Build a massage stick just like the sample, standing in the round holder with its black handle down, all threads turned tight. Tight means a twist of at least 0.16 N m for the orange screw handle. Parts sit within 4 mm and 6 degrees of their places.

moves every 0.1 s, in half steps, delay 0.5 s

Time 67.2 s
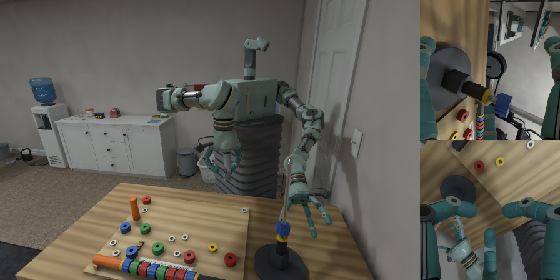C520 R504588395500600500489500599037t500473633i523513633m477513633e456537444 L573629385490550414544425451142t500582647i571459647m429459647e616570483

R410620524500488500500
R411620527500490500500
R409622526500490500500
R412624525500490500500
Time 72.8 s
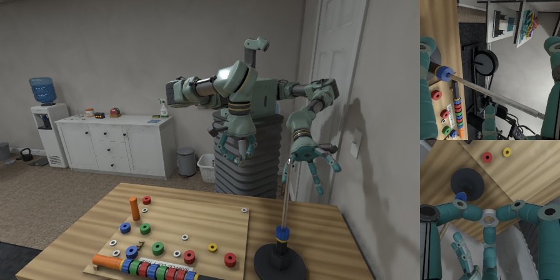C520 R522567390500600500496500600021t500480631i515508632m484509632e474526436 L573583387490550414544425451142t500582647i571459647m429459647e624534482

R585528466
R559530474
R532522484
hold
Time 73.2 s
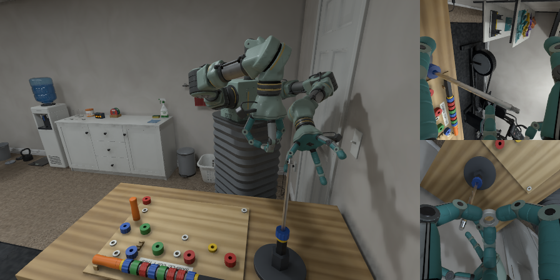C520 R540558384500600500501500600021t500480631i515508632m484509632e496519433 L573575383490551414544425450142t500582647i571459647m429459647e621529482

R501506494
hold
Rt500502500i496497497m505497497
hold
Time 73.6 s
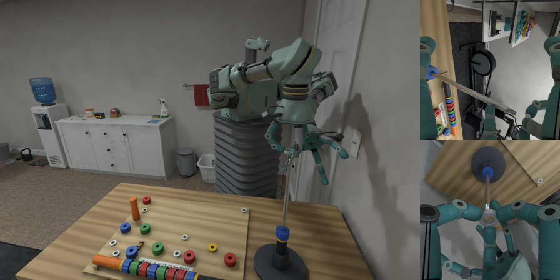C520 R552561380500600501502499600021t500480631i515508632m484509632e509521431 L573575383490551414545425450142t500582647i571459647m429459647e620529482

R502510492
R501518494
R500524493t500501499i497500499m503498498
R499528495
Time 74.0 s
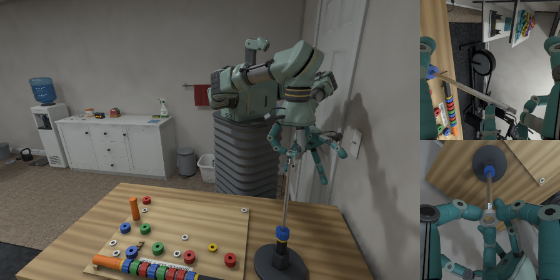C520 R552562380500600500501500600021t500480631i515508632m484509632e509521431 L573574383490550414544425451142t500582647i571459647m429459647e620529482

R497534494
R499542495i498499499m503499499
R499544495t500501500i499500500m501500500
R500542496t500499500i501500500m499500500
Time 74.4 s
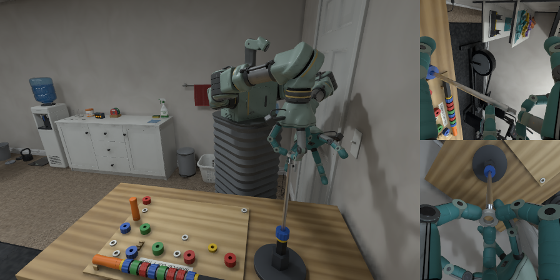C520 R552564380500600500501500600021t500480633i516507632m484508632e509522431 L573575383490550414545425451142t500582647i571459647m429459647e621529482

R500532496t500498500i502501500m498501500
R501522494t500496500i503502500m497502500
Rt500495500i504502500m496502500
Rt500495500i506504500m495504500
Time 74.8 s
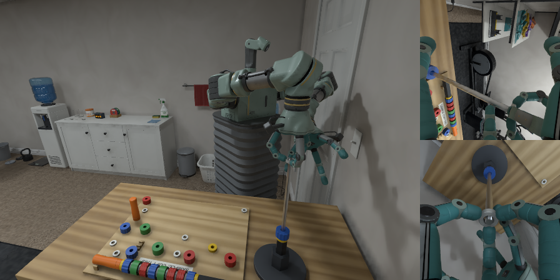C520 R552568380500600500501500600022t500479632i516508632m484508632e507524430 L573575383490551414544425451142t500582647i571459647m429459647e621529482

Ri505504500
Rm497503500
hold
hold
